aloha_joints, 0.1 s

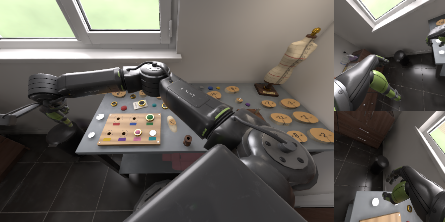R joints 91 -2 -87 70 -116 65 -133, 549 152 137, 0 1 -100, 86 51 0, 32, tips 15 23 125, 23 70 125, 6 70 125, -10 40 66, -21 39 60. L joints 114 76 -70 99 88 -98 22, 424 419 361, 0 0 -100, -100 0 0, 96, tips 15 12 123, 21 -106 124, 4 -106 125, -13 -107 122, -28 -104 102. Torso joints 317. Base. Head -35 49. Camera 86 -41 522, 53 -38 -76, -57 -82 0
[1.997, 1.333, -1.223, 1.736, 1.541, -1.711, 0.392, 1.00, 0.015, 0.012, 0.123, 0.021, -0.106, 0.124, 0.004, -0.106, 0.125, -0.013, -0.107, 0.122, -0.028, -0.104, 0.102, 1.584, -0.028, -1.526, 1.229, -2.022, 1.136, -2.327, 0.34, 0.015, 0.023, 0.125, 0.023, 0.070, 0.125, 0.006, 0.070, 0.125, -0.010, 0.040, 0.066, -0.021, 0.039, 0.060, 0.317, 0.000, 0.000, 0.000, -0.611, 0.860]

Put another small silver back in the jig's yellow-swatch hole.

[1.997, 1.333, -1.223, 1.736, 1.541, -1.712, 0.392, 1.00, 0.015, 0.012, 0.123, 0.021, -0.106, 0.124, 0.004, -0.106, 0.125, -0.013, -0.107, 0.122, -0.028, -0.104, 0.102, 1.552, -0.010, -1.550, 1.255, -2.054, 1.110, -2.304, 0.40, 0.015, 0.020, 0.125, 0.023, 0.073, 0.125, 0.006, 0.073, 0.125, -0.010, 0.040, 0.067, -0.021, 0.039, 0.060, 0.317, 0.000, 0.000, 0.000, -0.611, 0.860]
